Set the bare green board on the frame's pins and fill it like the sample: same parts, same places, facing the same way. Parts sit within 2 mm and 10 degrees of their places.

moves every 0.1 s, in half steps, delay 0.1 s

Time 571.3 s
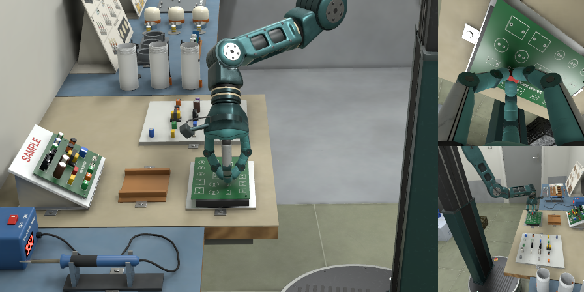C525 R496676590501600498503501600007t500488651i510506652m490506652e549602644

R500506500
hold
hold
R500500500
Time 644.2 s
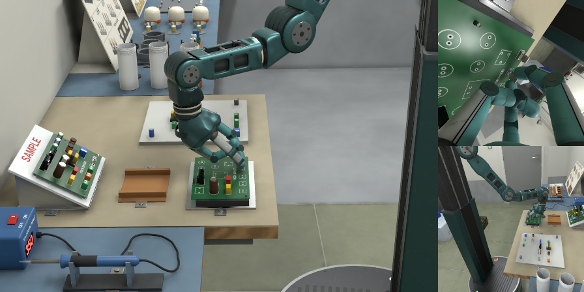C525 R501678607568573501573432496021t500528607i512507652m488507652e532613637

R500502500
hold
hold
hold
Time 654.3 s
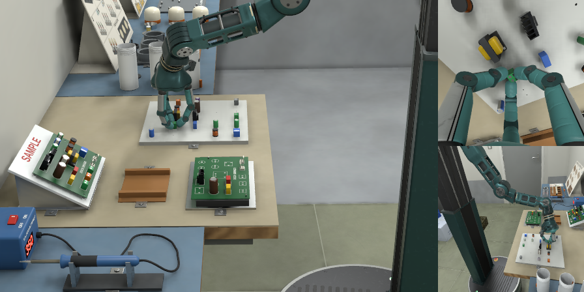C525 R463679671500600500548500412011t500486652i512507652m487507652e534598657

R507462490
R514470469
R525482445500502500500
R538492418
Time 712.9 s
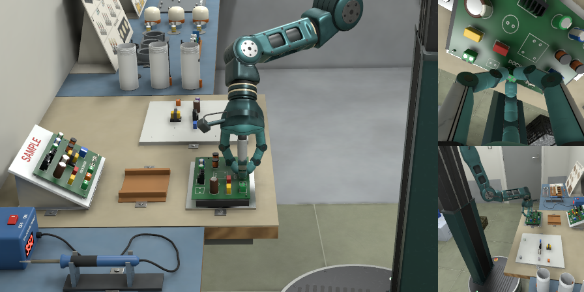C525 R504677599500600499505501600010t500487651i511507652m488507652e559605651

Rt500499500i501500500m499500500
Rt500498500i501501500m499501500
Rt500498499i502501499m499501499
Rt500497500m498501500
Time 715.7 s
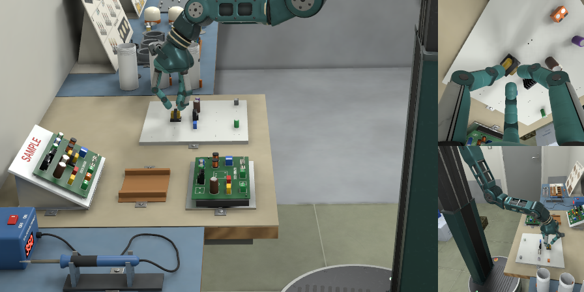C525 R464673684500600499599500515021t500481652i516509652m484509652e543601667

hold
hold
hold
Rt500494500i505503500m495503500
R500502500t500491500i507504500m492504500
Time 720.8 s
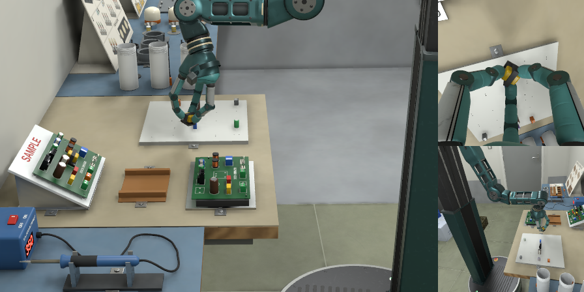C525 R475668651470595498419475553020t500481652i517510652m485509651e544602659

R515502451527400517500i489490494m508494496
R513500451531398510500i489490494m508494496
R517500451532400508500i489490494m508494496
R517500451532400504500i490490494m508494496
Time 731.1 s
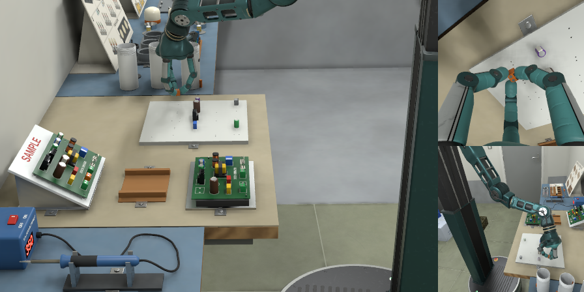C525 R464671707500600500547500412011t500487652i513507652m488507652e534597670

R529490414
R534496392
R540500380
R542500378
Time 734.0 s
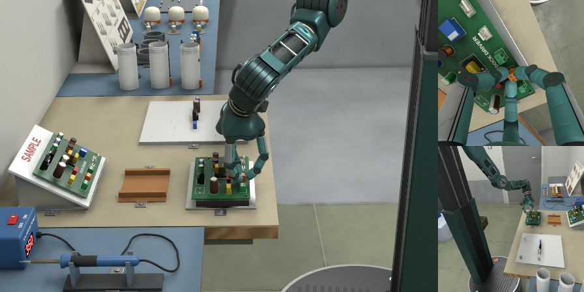C525 R503676591502600501545500411011t500487652i513507652m488507652e546596625

R500504500
R500502500m513494493
hold
hold
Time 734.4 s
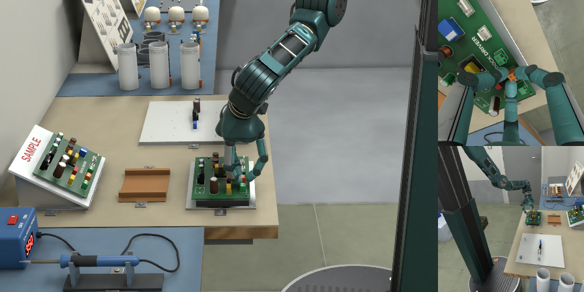C525 R503677591502600501545500411011t500487652i513507652m488507652e546595624

R500502500t500507497i489494495m510495495
R500504500t500502499i496498498m503498498
Rt500499500i501500500m499500500
Rt500499500m499501500
Rt500498500i501501500m499501500
Rt500498500i502501500m498501500
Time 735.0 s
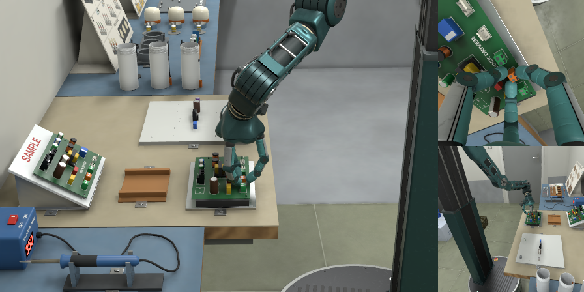C525 R503678591502600501545500411015t500485652i514508653m486508652e546595624

Rt500497500i502501500m498501500
R500498500
R500482502498500502500t500498500
R502468504498500504500m499501500
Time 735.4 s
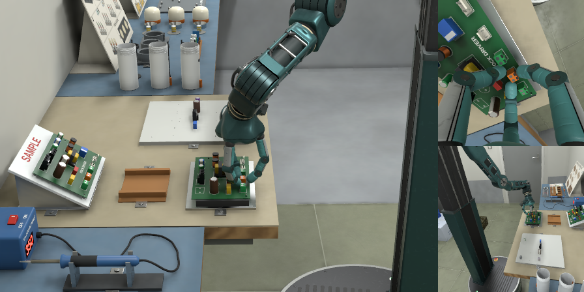C525 R503677591502600500545500411020t500482652i516509653m484509652e547596625

R503464514t500499500
R499468528500498500500
R499480556500496500500
R498492584500494500500i501500500
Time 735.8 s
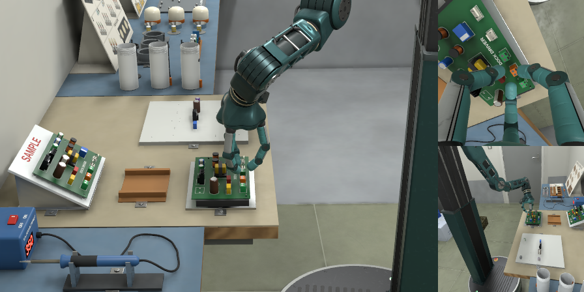C525 R503670595500600500546500411021t500481652i516509653m484509652e551600633

R500498610500492500500
R498500622500490500500
R501502628502490500500
R501502626502492500500
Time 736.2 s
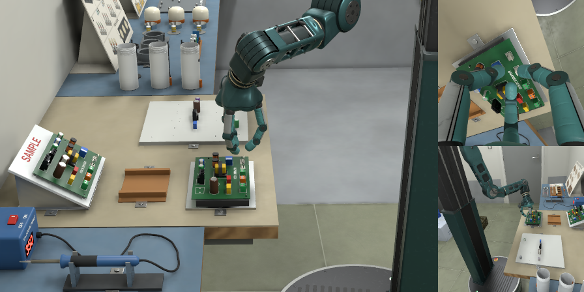C525 R503670619500600499551499414022t500481652i517510653m484510652e561606650

R499502626502492502500
R499502624500490502500
R499502624500490500500
R498504622502490500500
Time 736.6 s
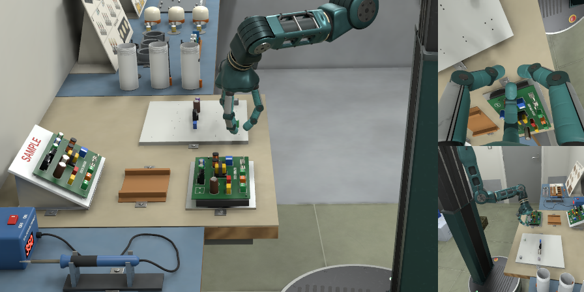C525 R503670646501600499557499418022t500481652i517510653m484510652e574606660

R500506608502492502500
R499510588502494502500
R497516556502496502500
R499522528
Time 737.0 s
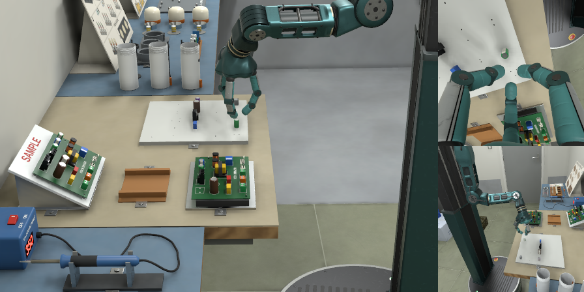C525 R503671668500600500562499421022t500481652i517510653m484510652e579606659

R500516508
hold
hold
hold
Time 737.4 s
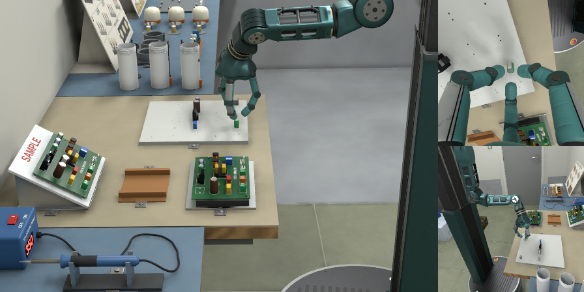C525 R503674670500600500562500422022t500481652i517510653m484510652e579606659

R500512500
R500524502500498500500
R500526502
R500524500
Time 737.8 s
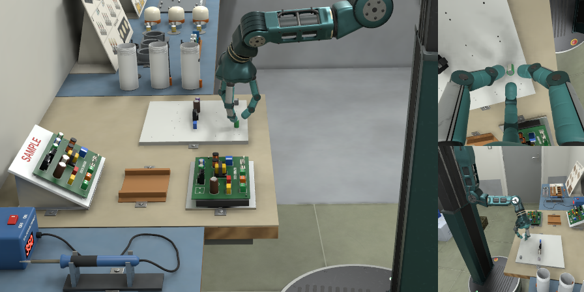C525 R503677670500600500563500422022t500481652i517510653m484510652e578606659

R500514500
hold
R500500500
hold
Rt500503500i497498500m502499500
Rt500505500i495497500m504498500
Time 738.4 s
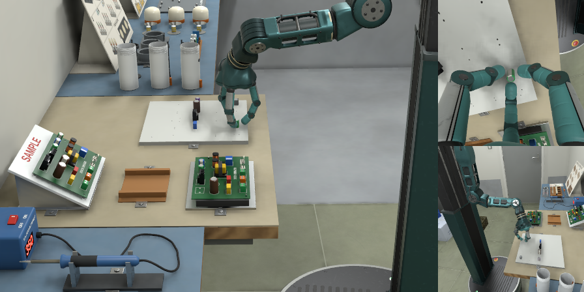C525 R503680670500600500563500422022t500481652i517510653m484510652e578606659

Rt500505500
Rt500505500i495497500m504498500
Rt500505500i495497500m504498500
Rt500505500i495497499m504498500
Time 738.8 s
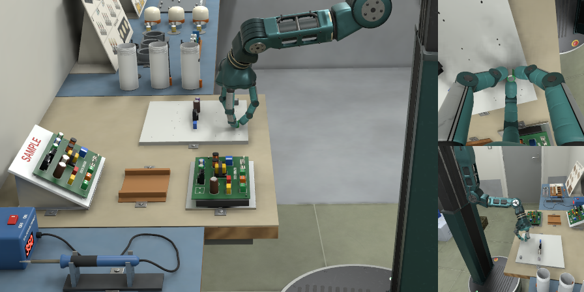C525 R503680670500600500563500422011t500487653i512507653m487507652e578606659

Rt500502499i496498498m502499499
Rt500506496i491495494m508496495
Rt500510494i486492491m513493492
Rt500511494i486492491m513492492
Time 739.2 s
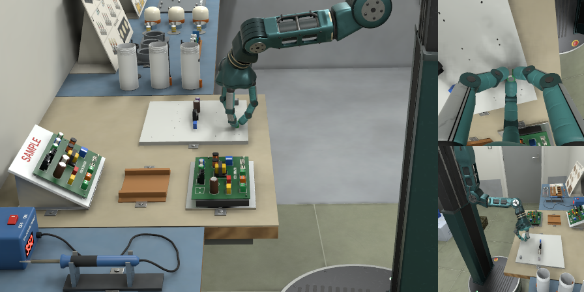C525 R503680670500600500563500422008t500488652i510506653m489507652e578606659

hold
R500502500
R500504500
hold
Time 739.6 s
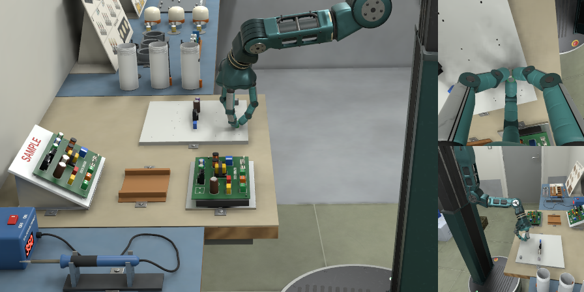C525 R503680670500600500563500422007t500489652i510506652m489506652e578606659

hold
R500484500
R500468500
R498458498500504500500t500508496i489494494m511494494
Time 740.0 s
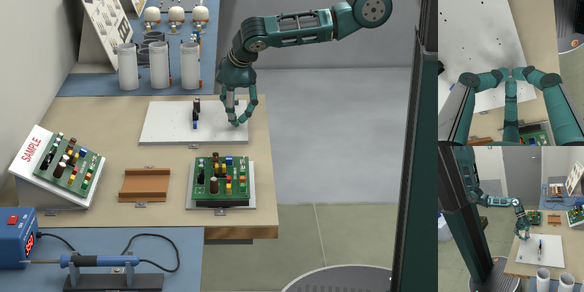C525 R502677670500600500563500422007t500489652i510506652m489506652e578606659

R498456494500510500500t500507497i491495495m509495495
R493466482500530500500
R488480469500552500500
R482492455498574502500t500508496i490494494
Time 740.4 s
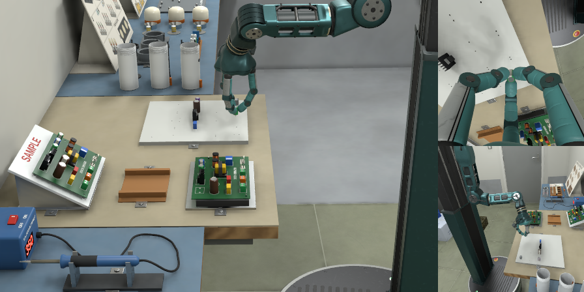C525 R501669666499600500544500410008t500488652i510506652m489506652e575606659

R477498447496588506500t500509495i488493493m511494494
R479500447493590518500t500510495i487493492m512493493
R483500449488588531500i486492492
R485500449478588537500t500508496i489493494m511493494
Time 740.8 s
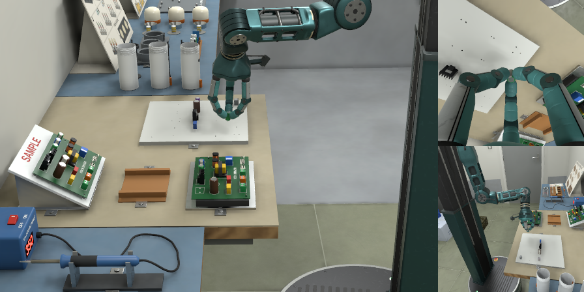C525 R497669655485599499481496402007t500489652i510506652m489506652e565606657

R485500449470588536500t500509495i487493493m512493493
R481500447463590526500t500510495i487492492
R477500445459592512500m513492493
R473500443456594500500
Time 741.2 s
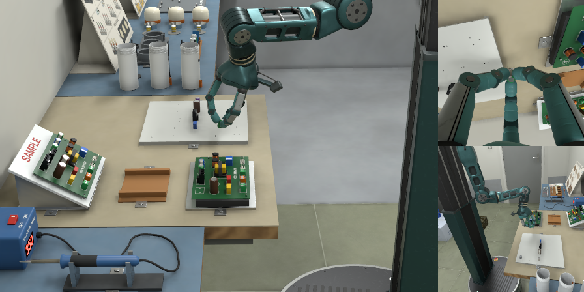C525 R493669643463593493429467438007t500489652i510506652m489506652e564606656

R473500443456592492500
R475500441455592486500
R475500441457592482500
R473498443467592474500
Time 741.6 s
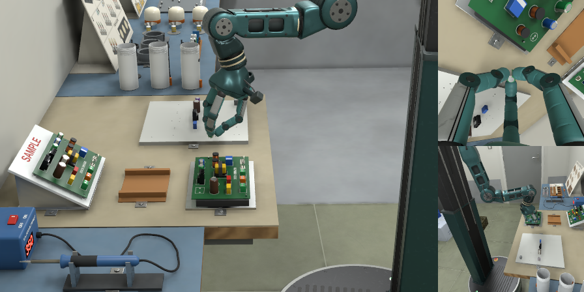C525 R487669630465593489406466508007t500489652i510506652m489506652e555605654

R473498447476588465500
R475498453490578458500
R480502461500564456500
R482506467504554464500
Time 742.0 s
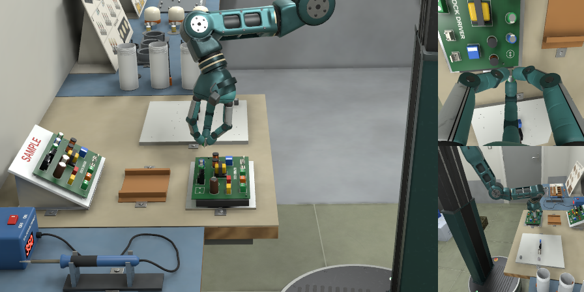C525 R483669620488599495422493562007t500489652i510506652m489506652e539600650

R487512473507544476500
R493520484505528486500
R498524494502514496500
R500516500t500508496i489493494m511493494
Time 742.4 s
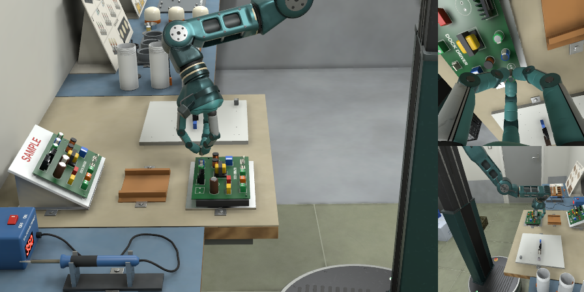C525 R482673616500600501437500578007t500489652i510506652m489506652e531596647

Rt500507497i491495495m509494495
Rm509494495
Rm509494495
Rm509494495
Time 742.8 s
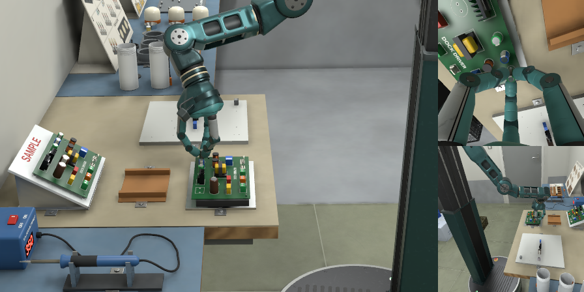C525 R482674616500600500438500578008t500488652i510506653m489506652e531596647

R500504500
R500508502502500500500
R500508502
R500506500
R500506500
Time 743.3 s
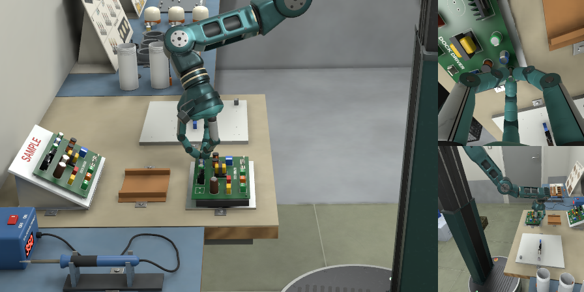C525 R482676617500600501438499578008t500488652i510506653m489506652e531596647

R500504500
R500502500500500502500
hold
hold
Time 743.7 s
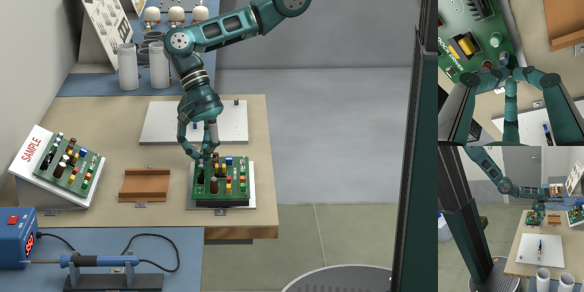C525 R482676617499600501438498578008t500488652i510506653m489506652e531596647

hold
R500502500t500504498i495497497m504497497
R500504500t500501500i499500500m501500500
R500504500t500499500i501500500m499500500
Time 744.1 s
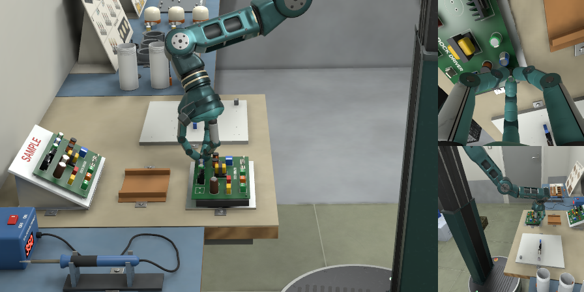C525 R482677617499600501438498578009t500488653i511506653m488507652e531596647

Rt500498500i501501500m499501500
Rt500498500i502501500m498501500
Rt500497500i502501500m498501500
Rt500497500i503502500m498501500
R500498500
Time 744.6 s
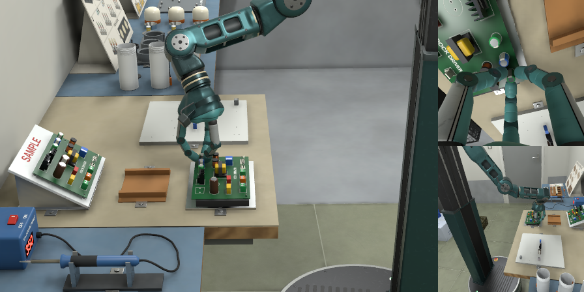C525 R482677617499600501438498578015t500484653i513508653m486508652e531596647

R500486502498500498500
R500474506498502498500t500499500
R497472520498506498500
R496476540500512500500
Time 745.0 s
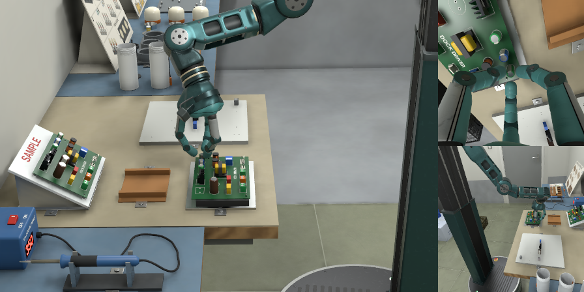C525 R482673618500600500439500579018t500483653i515509653m485509652e532597648

R494486570500522500500
R493496595500528500500
R492502607500532500500
R492502613500534500500
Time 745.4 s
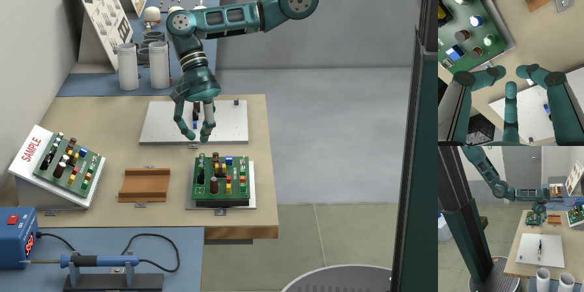C525 R480671637500600499455500590018t500482653i515509653m485509652e537599657

R490502615502536500500
R490502615502536500500
R490502615502536500500
R490502613502534500500
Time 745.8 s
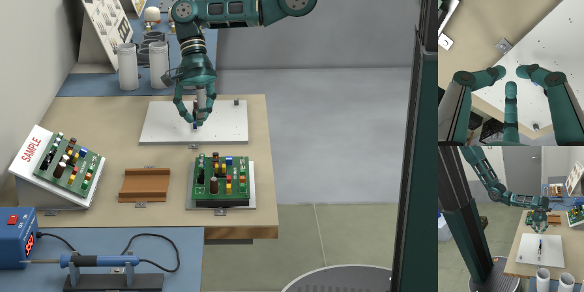C525 R478672661500600499481501598018t500482653i515509653m485509652e538600666

R491504601502530500500
R492508585500526500500
R495514558500518500500
R498516534502512500500
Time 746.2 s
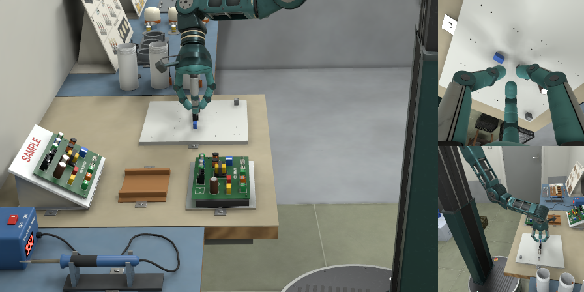C525 R477673680500600499500501600018t500482653i515509653m485509652e535597673

R499512514
hold
hold
hold
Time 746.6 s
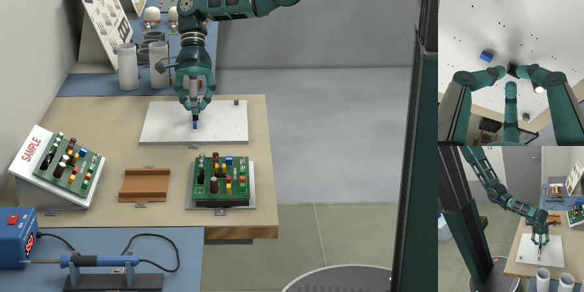C525 R477675682500600500502500600018t500482653i515509653m485509652e535597674

Rt500495500i504502500m495503500
R500504502t500494500i505503500
R500514502
R500524500
R500526500
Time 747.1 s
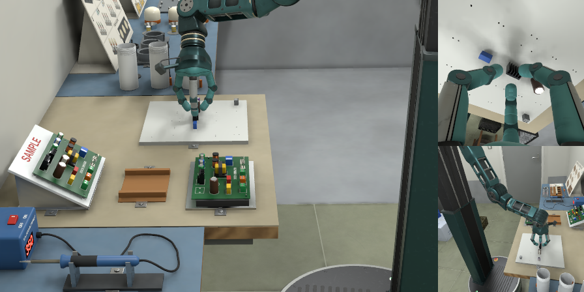C525 R477677682500600500502500600029t500477653i520511653m480511652e533596675

R498522500
R500514500
hold
R500500500
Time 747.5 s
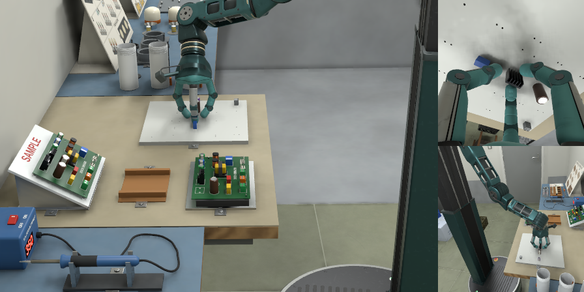C525 R477681682500600500502500600030t500477653i520512653m480511653e532595676

hold
Rt500505500i497498500m503498500
hold
Rt500505500
Rt500504499i497498500m503498500
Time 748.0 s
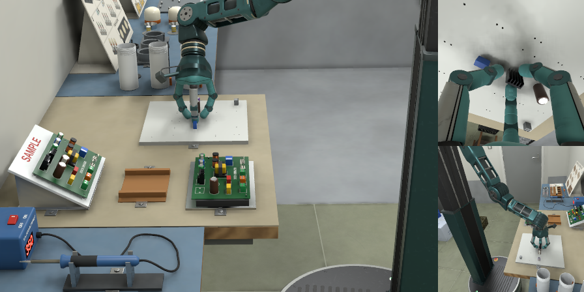C525 R477681682500600500502500600023t500481653i518510653m482510653e532595676

Rt500503500i496498500
Ri496498500m503498500
Ri496498499m504498500
hold
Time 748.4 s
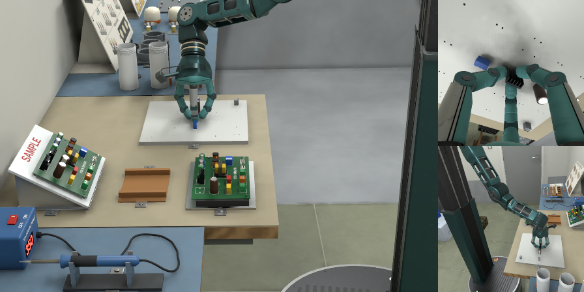C525 R477681682500600500502500600016t500484653i514508653m485509653e532595676

Ri495497499m504498500
Ri494497498m505497499
Ri494496497m506497498
Rm506496497
hold
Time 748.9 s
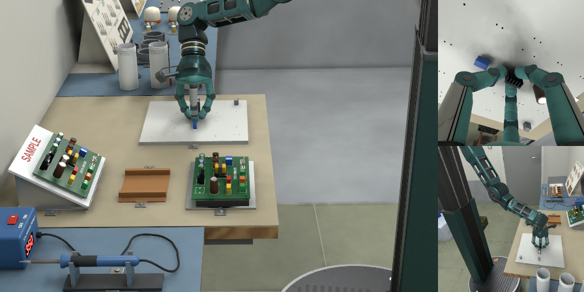C525 R477681682500600500502500600015t500484653i513508653m486508654e532595676

R500498500t500500499i494496497
R500484500
R500466500
R502452498
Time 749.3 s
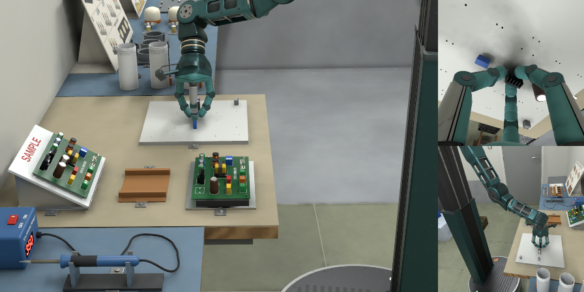C525 R477677682500600500502500600015t500484652i513508653m486508654e534596675

R502446496
R501456480
R500470458
R502486426
